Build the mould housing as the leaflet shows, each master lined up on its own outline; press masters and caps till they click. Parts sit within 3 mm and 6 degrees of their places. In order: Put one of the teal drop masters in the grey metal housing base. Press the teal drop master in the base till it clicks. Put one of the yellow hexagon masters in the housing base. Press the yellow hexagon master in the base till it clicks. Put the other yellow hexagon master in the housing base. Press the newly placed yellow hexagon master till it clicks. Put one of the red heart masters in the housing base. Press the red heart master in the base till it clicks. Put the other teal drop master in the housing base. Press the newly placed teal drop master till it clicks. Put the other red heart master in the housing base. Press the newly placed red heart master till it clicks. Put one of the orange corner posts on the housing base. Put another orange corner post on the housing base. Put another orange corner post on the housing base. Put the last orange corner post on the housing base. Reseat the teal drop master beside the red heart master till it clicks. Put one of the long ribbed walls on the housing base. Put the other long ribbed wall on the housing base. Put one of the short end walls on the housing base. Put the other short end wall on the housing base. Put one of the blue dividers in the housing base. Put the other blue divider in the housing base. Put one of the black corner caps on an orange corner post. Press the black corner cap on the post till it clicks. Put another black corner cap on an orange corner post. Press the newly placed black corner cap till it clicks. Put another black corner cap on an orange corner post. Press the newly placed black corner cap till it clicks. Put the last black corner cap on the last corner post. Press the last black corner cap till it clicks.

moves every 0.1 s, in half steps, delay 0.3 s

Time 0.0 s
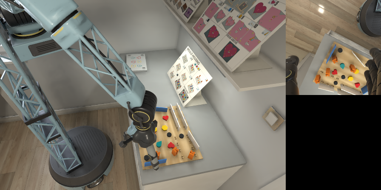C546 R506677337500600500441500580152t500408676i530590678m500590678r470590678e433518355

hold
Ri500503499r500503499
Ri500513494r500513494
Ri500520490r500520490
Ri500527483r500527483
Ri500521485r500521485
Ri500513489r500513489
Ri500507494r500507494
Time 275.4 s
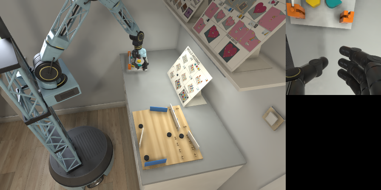C546 R498716537510600502599490513021t500476676i530522678m500521678r470522678e437558486

R564500381
R564500379498498500500
R564500379498498502500
R564500381
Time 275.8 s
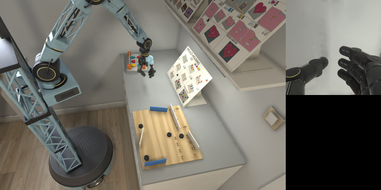C546 R512716513509600502599490514021t500476676i530522678m500521678r470522678e444558472

R564500379500498500500e527518418
R564500381
R564502381500496500500
R564502381
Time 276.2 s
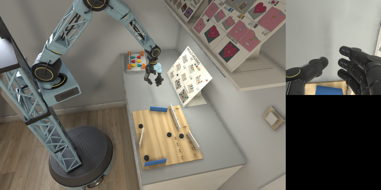C546 R524716492508600502598491516021t500476676i530522678m500521678r470522678e450560457

R564506381
R562508381498498500500
R563512383
R563518385500498500500
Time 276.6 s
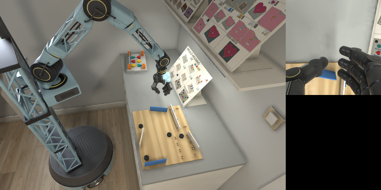C546 R537716468508600502598491518021t500476676i530522678m500521678r470522678e455564441

R556524396500498500500e529548435
R547526412e525546444
R532526442
R518524467
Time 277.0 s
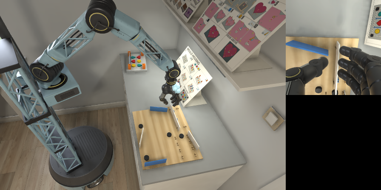C546 R551719441507600502598492519021t500476676i530522678m500521678r470522678e461573428

R507514485
hold
hold
R500500502
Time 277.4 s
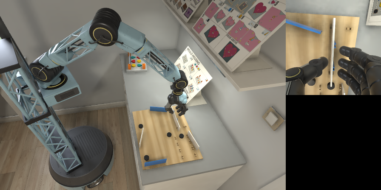C546 R559724428507600502598492520021t500476676i530522678m500521678r470522678e465581419

hold
hold
hold
R500500502
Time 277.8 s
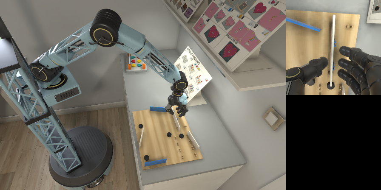C546 R559725427508600502598492520021t500476676i530522678m500521678r470522678e465581419

hold
R500500502
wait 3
R500516502
R502532502
R500540502
R500530500
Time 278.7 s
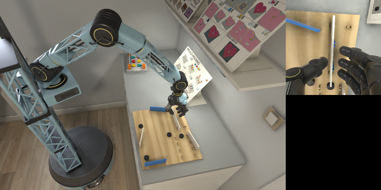C546 R559725428508600502598492520021t500476676i530522678m500521678r470522678e465581420

R498514500
R500504500
hold
R500500500
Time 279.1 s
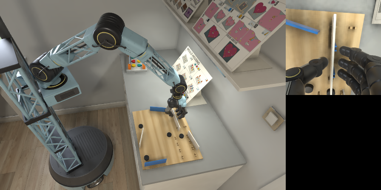C546 R559732428508600502598492520021t500476676i530522678m500521678r470522678e468585420

hold
Rt500503500i500496500m500497500r500497500
Rt500504500i500495500m500496500r500495500
Rt500504500i500495500
Rt500504500i500495500m500496500r500495500
Rt500504500i500495500m500496500r500495500
Rt500504500i500495500m500496500r500495500
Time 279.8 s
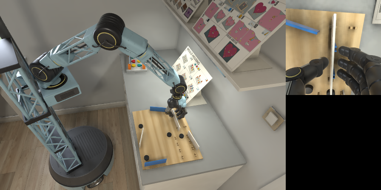C546 R559732428508600502598492520017t500478676i530519678m500519678r470520678e468585420

Rt500504500i500495500m500496500r500495500
Rt500499500i500499500m500496500r500498500
Rm500496500r500500499
Rm500496500r500501499
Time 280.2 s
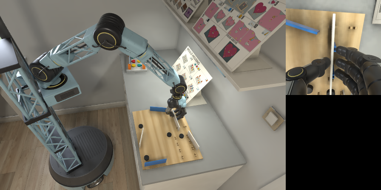C546 R559732428508600502598492520009t500482676i530513678m500514678r470514678e468585420

Rm500496500
Rt500507498i500495498m500498499r500496499
Rt500514495i500491497m500496498r500492498
Rt500519492i500489496m500493496r500489497
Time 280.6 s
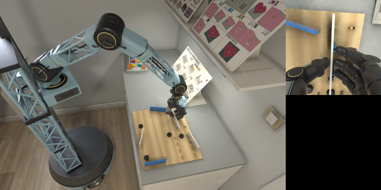C546 R559732428508600502598492520005t500481676i530513679m500510678r470514678e468585420

R500492500r500490496
R500480500i500488495m500493497r500489496
R497462503500498500500
R496446507500496500500
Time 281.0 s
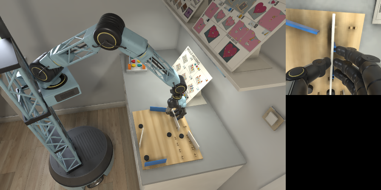C546 R559732428508600502598492520000t500484675i530512678m500508677r470512678e468585420

R492438525500488500500
R483438547500474500500
R474444576500460500500
R465452599500448502500
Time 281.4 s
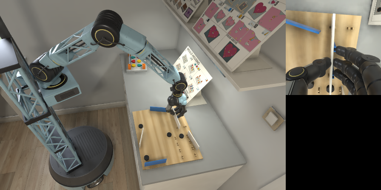C546 R559726428508600502597492521000t500484675i530512678m500507677r470512678e466581420

R461462616500440502500
R459470624500438502500e483478519
R458478624500436500500
R458484624500436500500
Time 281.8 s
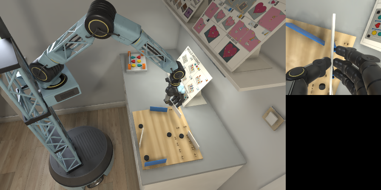C546 R554714442508600504589491545000t500484675i530512678m500507677r470512678e460573423

R457490626502436502500
R459496626502436502500
R458500624500434502500
R457500626500436500500
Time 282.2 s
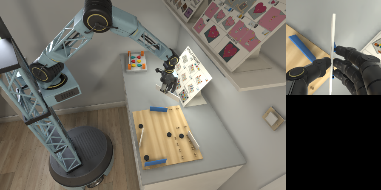C546 R545709467506600506560492579000t500484675i530512678m500507677r470512678e457569428

R457498628502436500500e520516529
R459500626502436500500e522522530
R460500624502436500500e525526536
R457500626500436502500r500488495e524528547
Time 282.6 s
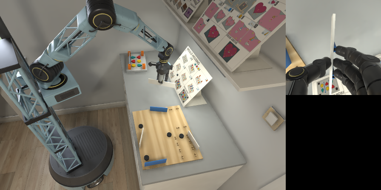C546 R537709492502600507519492598000t500484675i530512678m500507677r470512678e459570435

R457498628500436500500e525530551
R457500626500436500500
R457500626502436500500
R457500628502436500500
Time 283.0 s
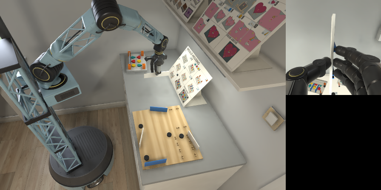C546 R528709518498600508474492596000t500484675i530512678m500507677r470512678e464574443

R457500626500436500500
R457500626500436500500
R457500626500434500500e520552576
R457500628502434500500m500495498
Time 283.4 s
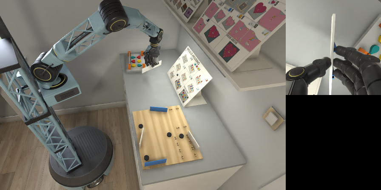C546 R520709540495600506439492578000t500484675i530512678m500507677r470512678e469581455

R459502626502436498500
R458502624500438498500
R461506610500446498500
R470514588500456500500
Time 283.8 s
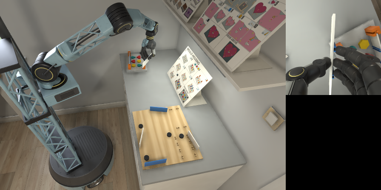C546 R510709568492600503408491537000t500484675i530512678m500507677r470512678e472592471

R481522557502470500500
R489526530502484498500e504530526
R495522511502494498500
hold
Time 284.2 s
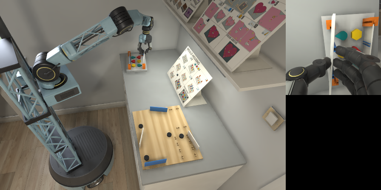C546 R502710591491600499400491500000t500484675i530512678m500507677r470512678e472601488

hold
hold
hold
R500500500498500500500
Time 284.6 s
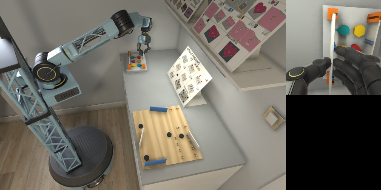C546 R501714595492600499401491492000t500484675i530512678m500507677r470512678e472606492

hold
R498504500500498500500
R496506499
R498508500
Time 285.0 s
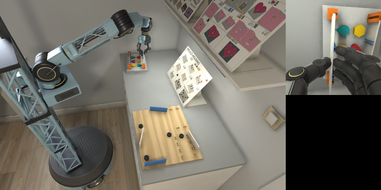C546 R501714595492600500401492492000t500484675i530512678m500507677r470512678e472606492

R498508500r500487494
R500508500
R500508500
R500508500
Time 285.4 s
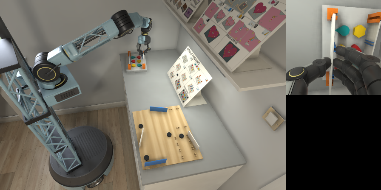C546 R500715595492600499401492491000t500484675i530512678m500507677r470512678e472606492

R500508500
R500508500
R500506500
hold
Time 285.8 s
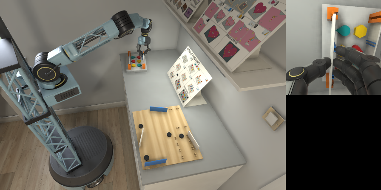C546 R500717595492600499401492491000t500484675i530512678m500507677r470511677e472607492

hold
hold
hold
R500512500
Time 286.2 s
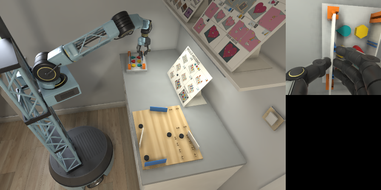C546 R500719595492600499401492491000t500484675i530512678m500507677r470511677e473608492

R500524500
R500534500
R500536500
R498534498
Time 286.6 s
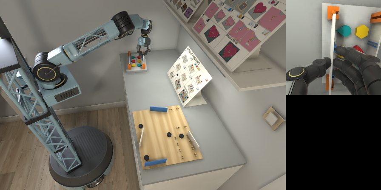C546 R500720595492600499401492491000t500484675i530512678m500507677r470511677e473608493

R500528500
R500514500
hold
hold
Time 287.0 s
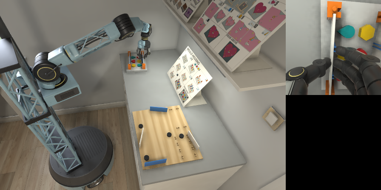C546 R500727595491600499401491491000t500484675i530512678m500507677r470511677e473612494

hold
Rt500508497i500494498m500498499r500493497
Rt500499500i500499500m500499500r500499500
Ri500501500m500501500r500501500
hold
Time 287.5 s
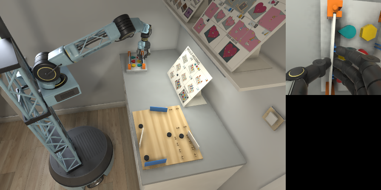C546 R500728595492600499401492491000t500484675i530512678m500507677r470511677e474612494

R500502500t500500499i500501500m500501500r500501500
Rt500499500i500501500m500502500r500501500
Rt500495500i500505500m500506500r500505500
Rt500491500i500509499m500511500r500509499
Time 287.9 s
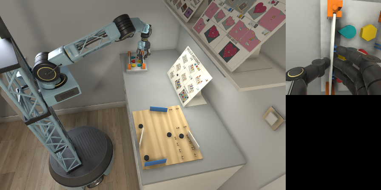C546 R500728595492600499401492491003t500482675i530513679m500509677r470513678e474612494

Rt500493501i500507500m500510501r500507500
Rt500497501i500504500m500507501
Rt500501501i500501500
Rt500502500m500502500
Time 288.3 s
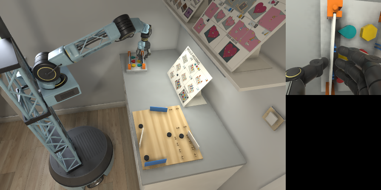C546 R500729595492600499401492491016t500477675i530519678m500516677r470519677e474613494

Rt500501500
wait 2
R500484498
R501468494500502500500
R509456479500508500500e500472471
